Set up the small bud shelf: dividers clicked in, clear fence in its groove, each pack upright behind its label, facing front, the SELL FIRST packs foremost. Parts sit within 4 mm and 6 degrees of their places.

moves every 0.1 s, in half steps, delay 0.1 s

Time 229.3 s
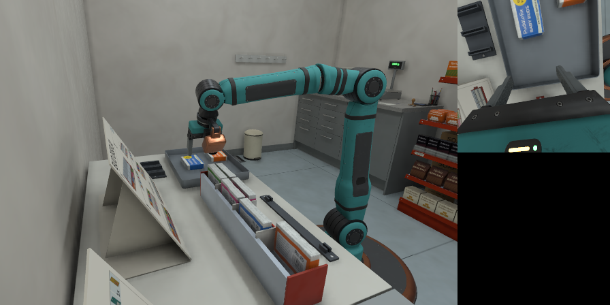C519 R476585496487595530591499541088

R455534622502498504500
R454536619
R456538611
R469538582
R483540548
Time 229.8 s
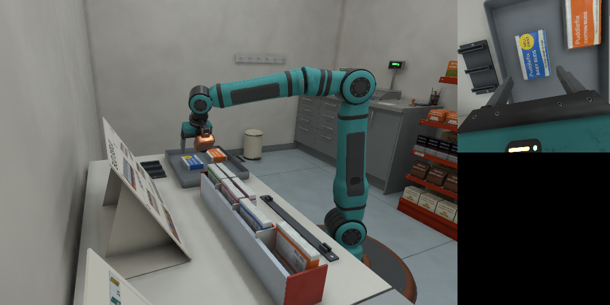C519 R465593523486594530591500542088

R496528519
hold
hold
hold
hold
hold
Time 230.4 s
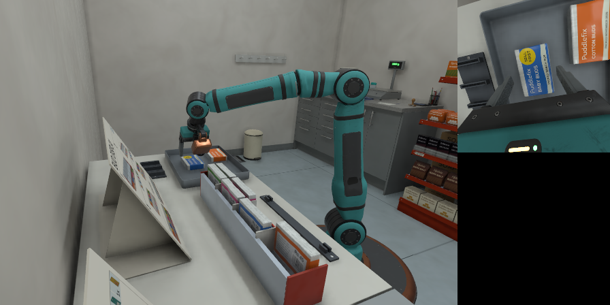C519 R463599529486594530591500542088

hold
R501496498
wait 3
R505518499500502500500
R509540496500506500500
R509554496
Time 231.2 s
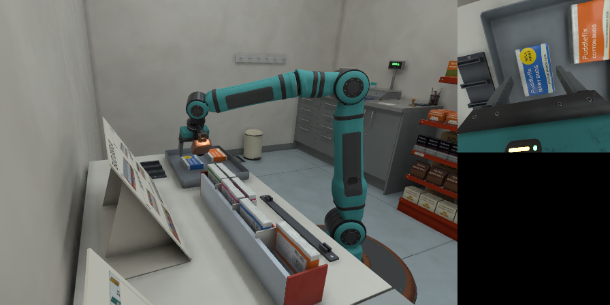C519 R463599529486594530591500541088

R505552499500504500500
R503534499
R503520499
hold
hold
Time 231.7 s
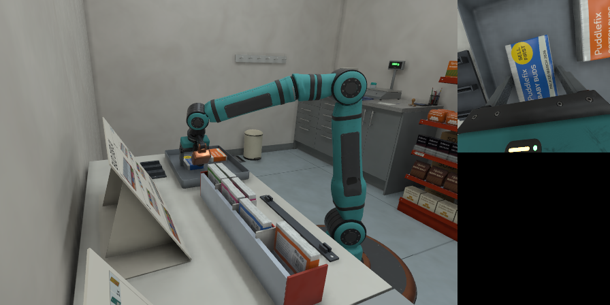C519 R464610528487594531592500539088

hold
R502498501500500500476
hold
hold
R503496499
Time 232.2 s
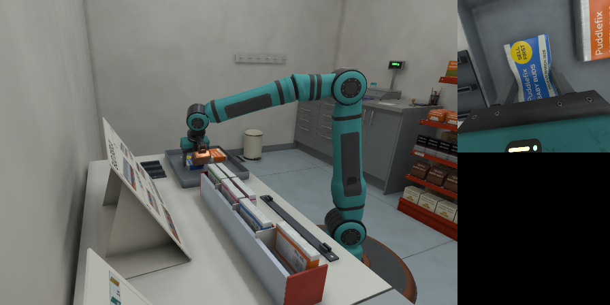C519 R464610528487594531592500539065

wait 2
R502486501
R502466501
R503448499
R503442499
R503454499
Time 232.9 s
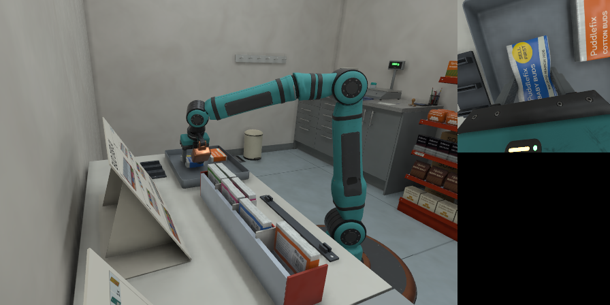C519 R464605528487594531592500539064

R502472501
hold
hold
hold
hold
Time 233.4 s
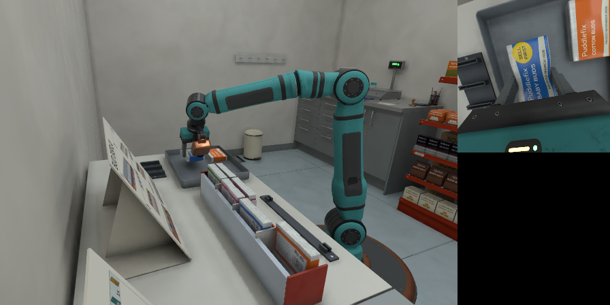C519 R464600528487594531592500539064

R509480493498506499500
R516464489496512500500
R528456477492526498500
R537460469489534498500
R544468461486542496500
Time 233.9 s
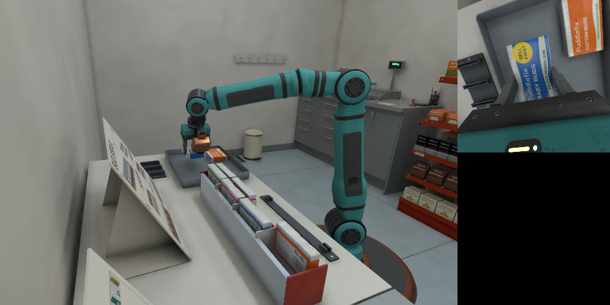C519 R466595527490595530595500532064

R546470458485544498500
R546474458483546497500
R545476457484544500500
R544478459483544501500
R544480459482544503500
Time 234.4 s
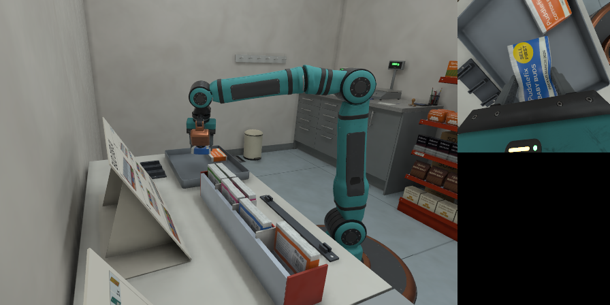C519 R475590517500598520600500499064

R544482459480544502500
R542484458479542504500
R540484456481542505500
R541486459480542506500
R538488460480542509500
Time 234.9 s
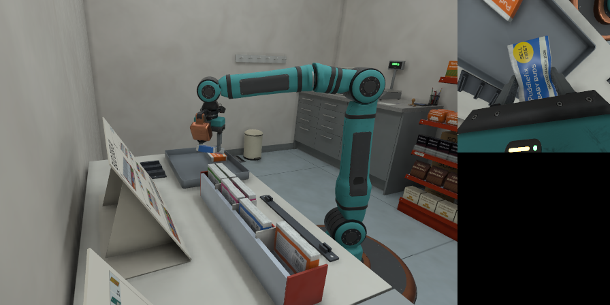C519 R484586508501600506594501466064

R538488460479542511500
R536488459480542514500
R536490459480542514500
R534492462481540516500
R534492462482540517500
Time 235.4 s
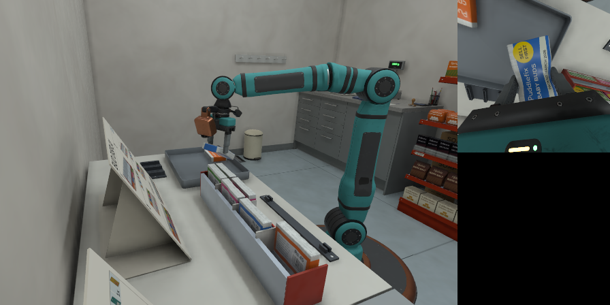C519 R492584499492599491577500437064

R533494464481538519500
R532494463483538520500
R531496465484538523500
R530496466486538524500
R530496469486538527500
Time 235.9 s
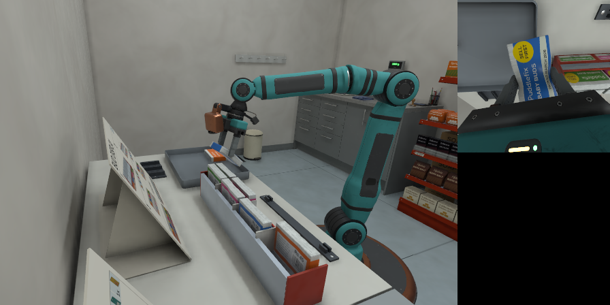C519 R498584490474595484555500416064

R528498468486538527500
R528498468488538528500
R527498470491536527500
R528498473492536528500
R530500474494536529500
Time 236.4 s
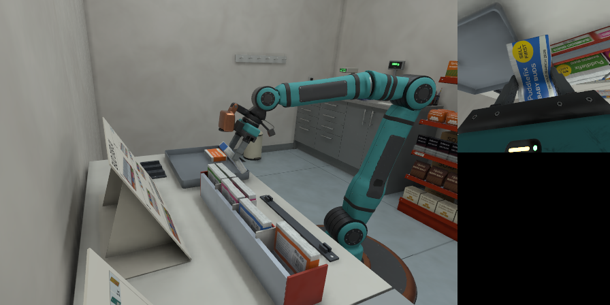C519 R504584483451586486527500404064

R529502475496536530500
R528504477498536531500
R525504478499534529500
R527504479500532528500
R526504480500530528500
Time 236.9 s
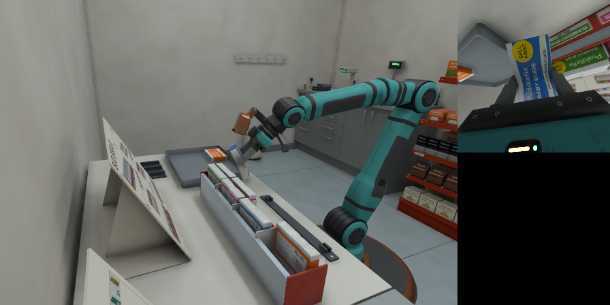C519 R510585477431572501499501400064

R526506480501530529500
R526506480505532531500
R527506479508534530500
R528508480509536531500
R528512480510534530500
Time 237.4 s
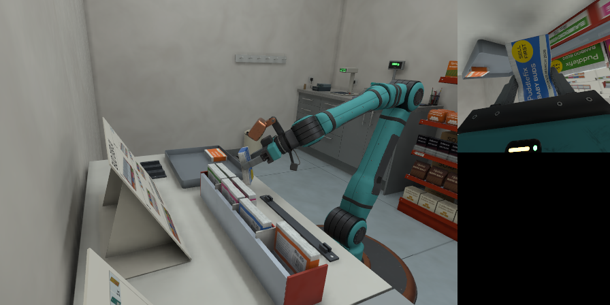C519 R516586472419555521475501403064

R524524484508530526500
R519538488508522519500
R512546496504514512500
R507546500
R503530502
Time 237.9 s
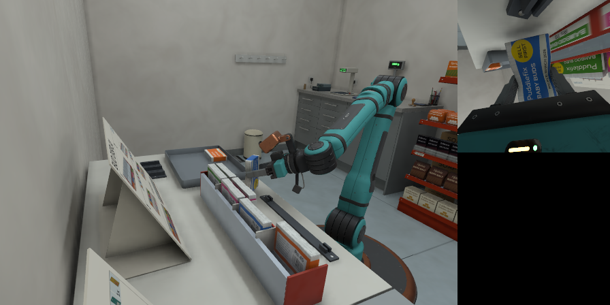C519 R521593469417538541456500410064

hold
R502502501
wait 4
R501498503
hold
hold
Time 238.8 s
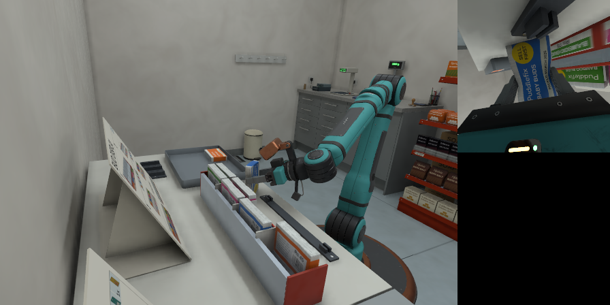C519 R521597469417537542455500411064

hold
R502498501500500500506
hold
hold
hold
hold
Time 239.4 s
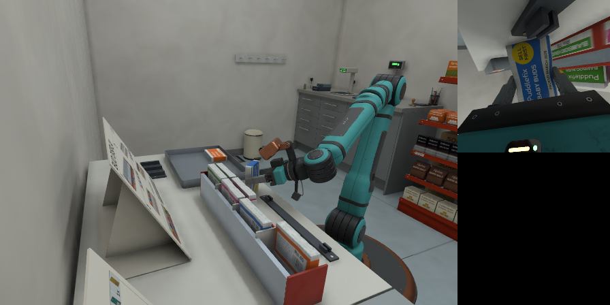C519 R521597469417537542455500411071

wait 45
R501498503500500500507
hold
hold
hold
R502498501500500500533
hold
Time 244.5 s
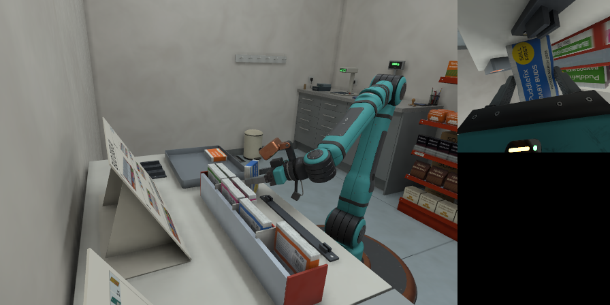C519 R521597469417537542455500411078

R502496501
hold
hold
hold
hold
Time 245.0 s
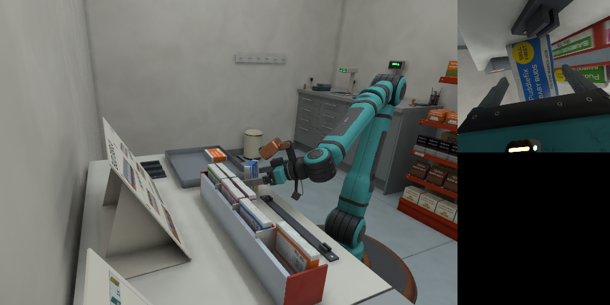C519 R521597469417537542455500411110

R502498501498494496500
R503498499495486492500
R503498499494476487500
R503500499492468481500
R503500499493462477500
R505500499494458475500
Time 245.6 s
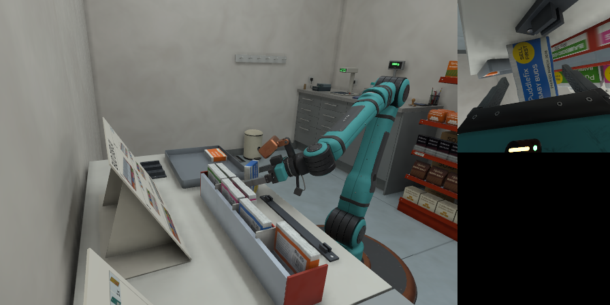C519 R521597469416544530466500406110

R505500499496458476500
R505498499496458479500
R503498499497460482500
R504498500498460485500
R503498499500462488500
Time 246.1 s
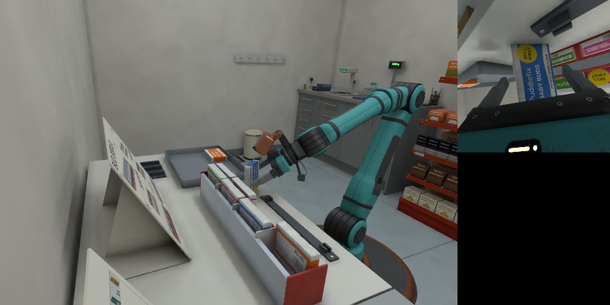C519 R522597468420560502497501400110

R503498499501464491500
R502498501501468494500
R502498501501468494500
R502498501499468497500
R502498501500468500500
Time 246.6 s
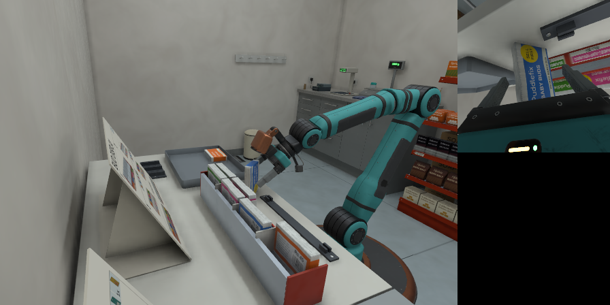C519 R522597468427566482524500403110

R503500502499470502500
R502500501498470503500
R502498501496468507500
R501498503495466509500
R501498503493464512500
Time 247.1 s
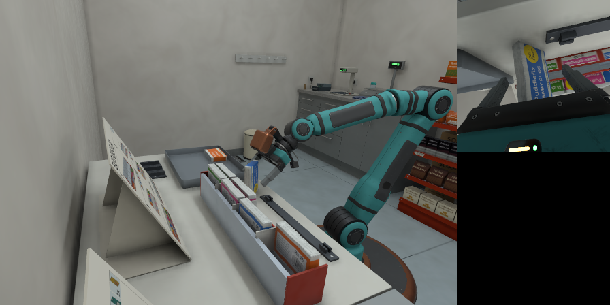C519 R523597468432564464547500412110

R499498502490462513460
R499498502486462515460
R499498502484460519469
R499498502481462519500
R499496502479462520500
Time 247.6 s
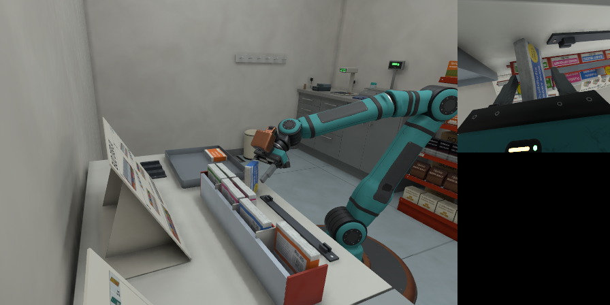C519 R523597469440554441570500429065

R499496502476462516500
R500496504476464516500
R501498503479472511500
R501498503486480508500
R502498501491488504500
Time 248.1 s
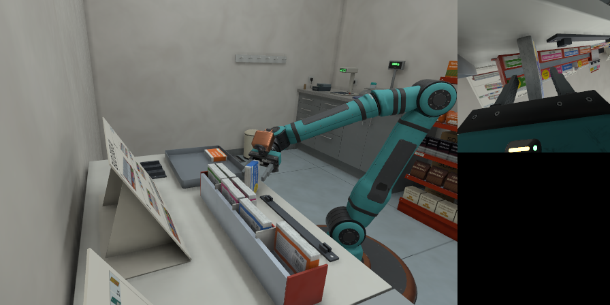C519 R522597469453535419587500450065

hold
hold
hold
hold
R503498499500500500480
R505498499500500500460
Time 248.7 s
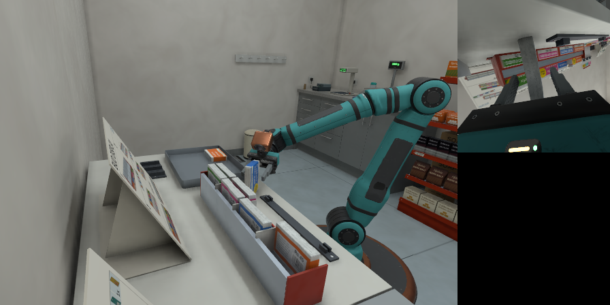C519 R522597469457531415589500455065

R505498499500500500460
R505498499500500500480
hold
R502498501500500500497
hold
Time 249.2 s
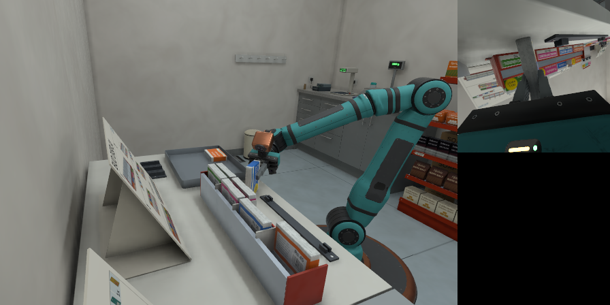C519 R523597469457531415589500455018

hold
R501492498507500497500
R499484497516500493500
R497478493526500488500
R498476492533500485500
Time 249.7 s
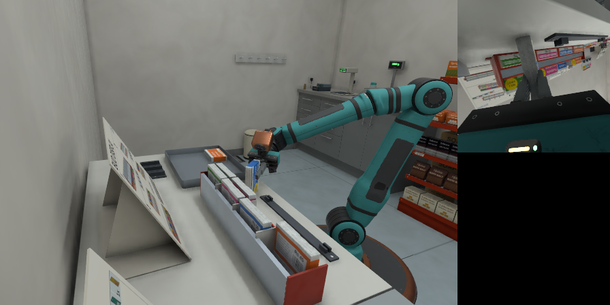C519 R523596468458535416589500455016

R496478491537500480500
R496480491540500480500
R495484490542500481500
R496486488542500481500
R497482482541496483500
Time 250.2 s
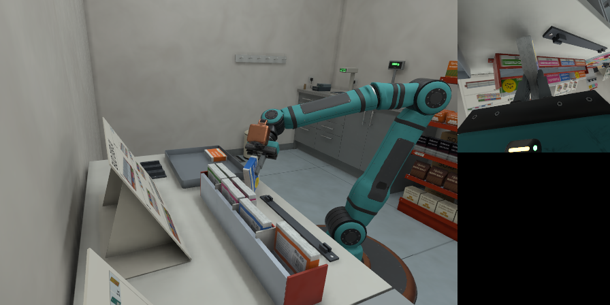C519 R522592466465562430589500455016

R498474473539494482500
R501458452537486485500
R505440433536478487500
R510428417534470490500
R510428413531468491500
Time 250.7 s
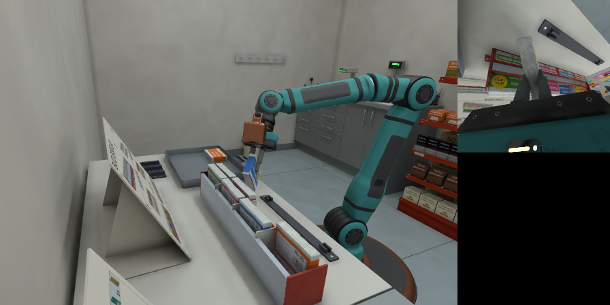C519 R521585457479585451592501462016

R511434408530466492500
R510440410531468495500
R509450407530466497500
R508456409532468498500
R508462409531468500500
